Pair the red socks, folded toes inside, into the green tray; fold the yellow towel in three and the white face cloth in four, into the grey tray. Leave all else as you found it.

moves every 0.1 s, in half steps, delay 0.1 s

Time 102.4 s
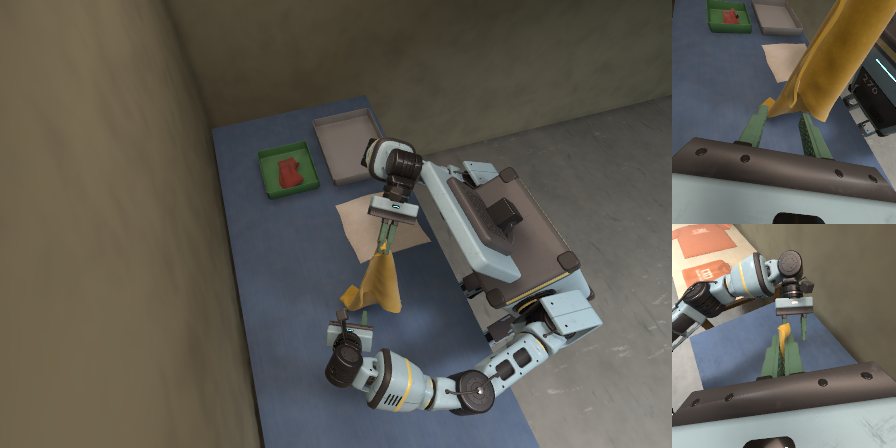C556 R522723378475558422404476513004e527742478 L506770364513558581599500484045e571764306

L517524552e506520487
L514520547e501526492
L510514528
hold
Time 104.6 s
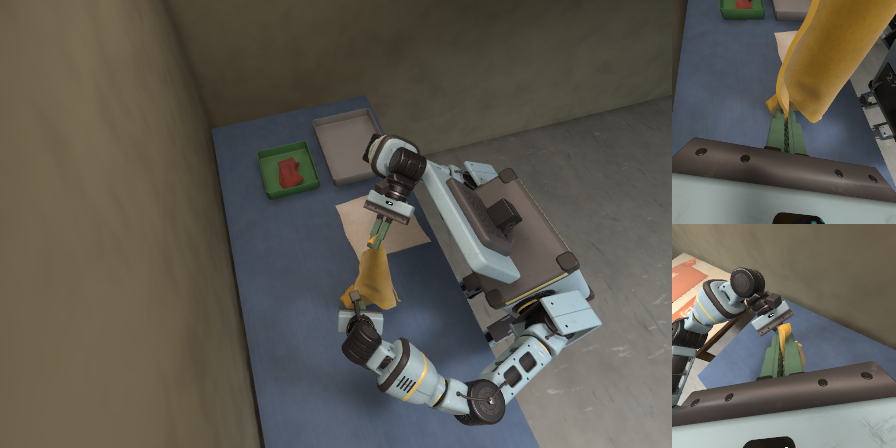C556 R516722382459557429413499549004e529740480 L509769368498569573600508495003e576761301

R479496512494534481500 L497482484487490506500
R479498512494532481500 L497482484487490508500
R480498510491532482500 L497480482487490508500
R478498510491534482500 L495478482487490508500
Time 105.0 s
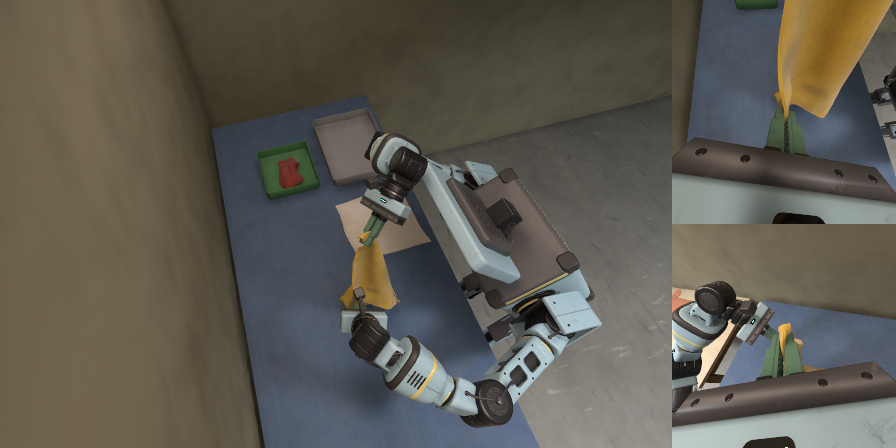C556 R511722385450560438431515570004e531736479 L508765364488575565599514502003e579755300

R477498512494534481500 L495476484487490508500
R477496512492534480500 L495476484487490508500e510470503
R477496512489534482500 L493474483487490508500e513466504
R475496511487532487500 L490472484482486511500
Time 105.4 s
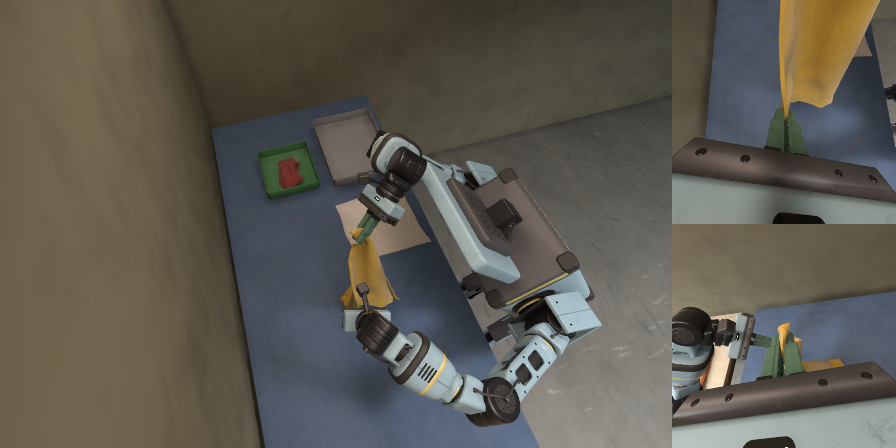C556 R506721387444563446450527582004e532734477 L507760360480580557598519507003e581751300

R474496510485532489500 L490470484477482513500
R474494510482534490500 L492466485476482515500
R473494512480534491500 L491464482476480515500
R473494512480532491500 L488462484476480515500
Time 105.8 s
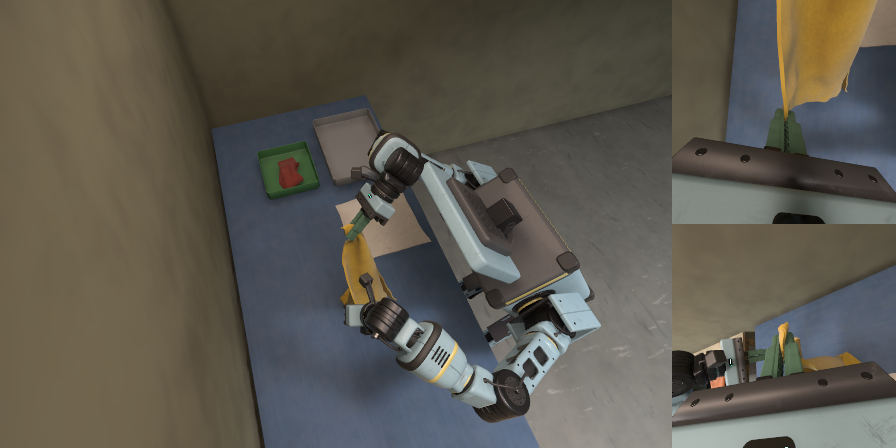C556 R500720390437562454477542588004e533733476 L505753356465585539594532515003e584741302

R473496512482532490500 L488460484474482515500e500476519
R472496510482532490500 L488460486474482515500e493484521
R470494509482534490500 L486460485476482515500e493484523
R472494510482532490500 L486460485476482515500e494482523
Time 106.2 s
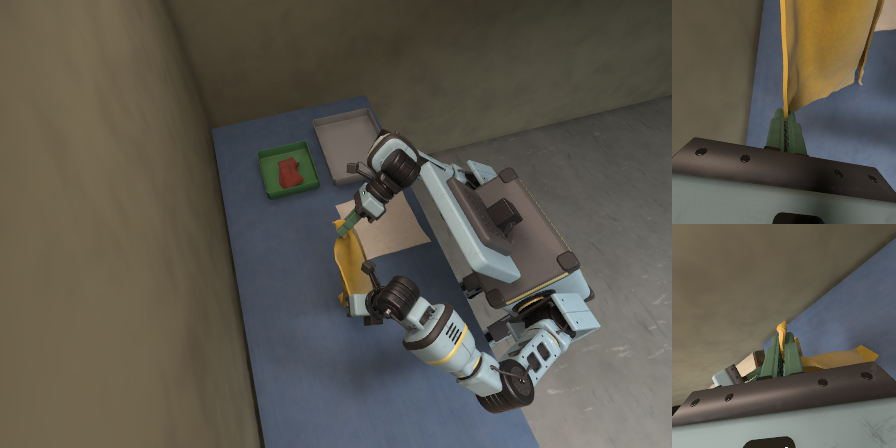C556 R494719392431561461501555584004e534732475 L502744353451586518587545521003e584737307

R474492508482532492500 L486458485474480515500e493482527
R472492508480534491500 L486460485474480515500
R470490507480534489500 L484460484476482515500
R471488505482532490500 L482458484475482517500e497480528
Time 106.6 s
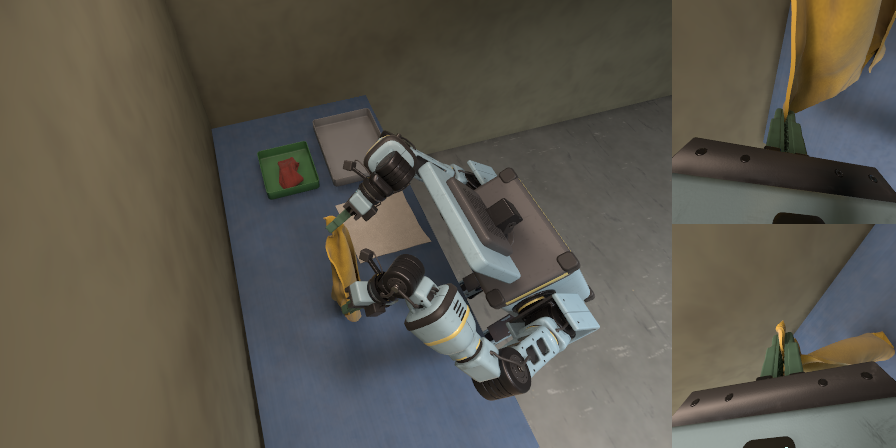C556 R488717394426561470524565572004e535730471 L499736350441581495578558523003e583732313

R469488505481530494500 L480456483477484518500e491488529
R461484504473526498500 L475448481482490522500e489494522
R451478503468522502500 L468438477488496525500e492500512
R448472500467520506500 L460434474489500528500e490502511
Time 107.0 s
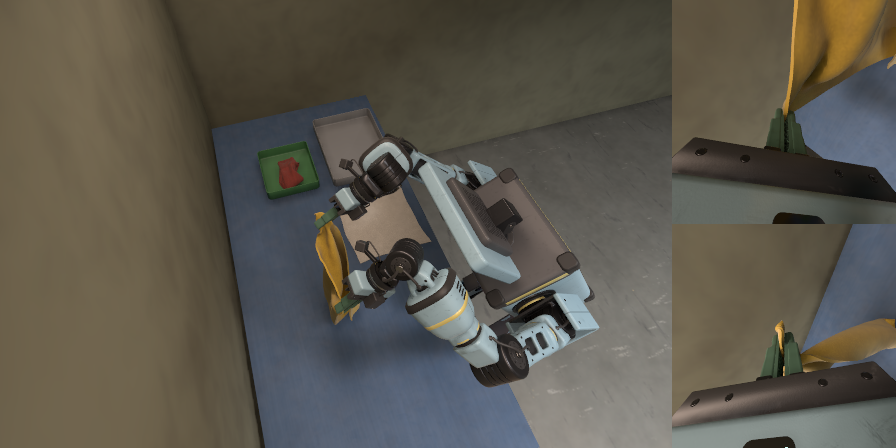C556 R480714396423559475540575553004e535730468 L494725346432570479567572521003e581730318

R448468498467518506500 L458434474491500529500e487504513
R449466496466518508500 L457434476491500529500e487504515
R449466496466518508500 L459436476491500529500e484506516
R455472496471516505500 L463444479491500527500
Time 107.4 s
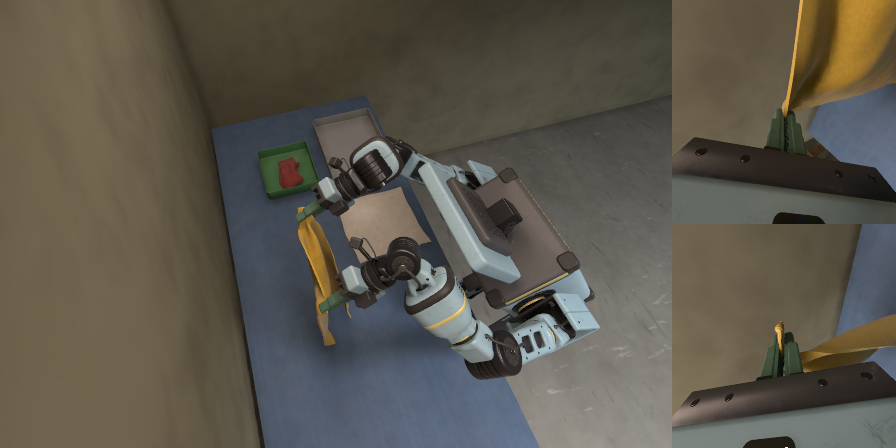C556 R469707395417548473541587528004e535730465 L485711341419553475551585516003e578731321

R463478496477512505500 L470456482493500521500
R480484498486508504500 L484472491496500513500
L495490496
hold
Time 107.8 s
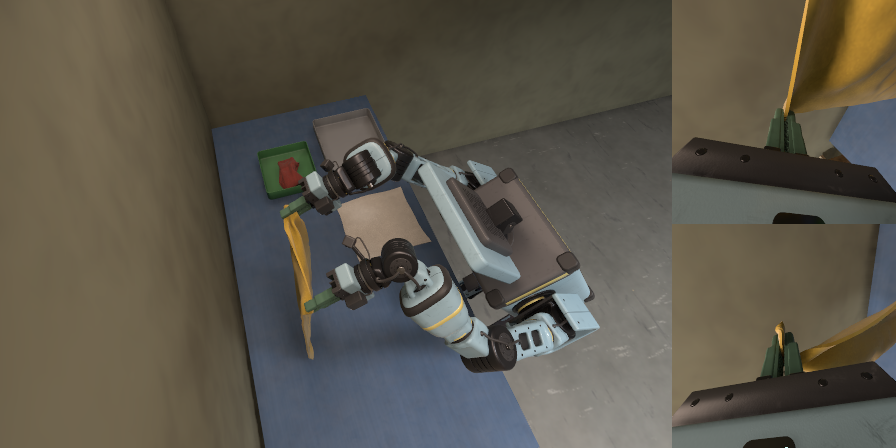C556 R463703394414543473541590513004e536730462 L480703338413542473540591513003e578731323

hold
hold
hold
hold
